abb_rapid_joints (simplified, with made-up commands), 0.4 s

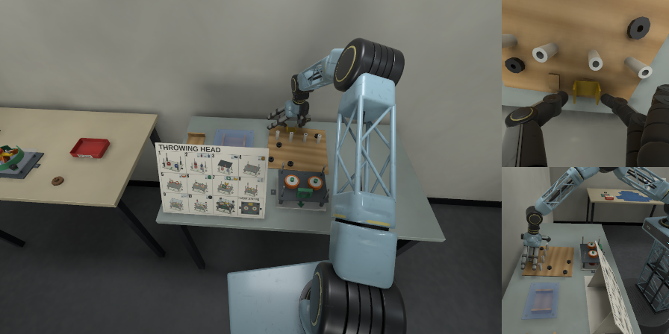R joints 19 60 17 73 -22 38 -77, 923 -137 880, 19 -2 -98, 14 99 0, 59, tips 0 -43 176, 30 122 159, 0 39 178, -30 124 158. Torso joints 569. Base. Camera 15 194 1714, 61 -8 -79, -12 -99 0
MoveAbsJ [18.8,60.2,16.8,73.3,-22.2,38.2,-77.3], v10, fine, tool0;
g_MoveTo 58.9;
Set_thumb [0.0,-43.4,175.7];
Set_index [30.3,122.2,159.3];
Set_middle [0.0,38.8,177.9];
Set_ring [-30.3,123.6,157.6];
Set_torso [569.2];
Set_base [0.0,0.0,0.0];

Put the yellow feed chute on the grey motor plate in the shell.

MoveAbsJ [18.5,61.4,16.5,73.0,-22.5,37.2,-77.2], v50, fine, tool0;
g_MoveTo 61.7;
Set_thumb [0.0,-43.5,175.7];
Set_index [30.3,125.2,156.3];
Set_middle [0.0,41.4,177.8];
Set_ring [-30.3,124.8,157.2];
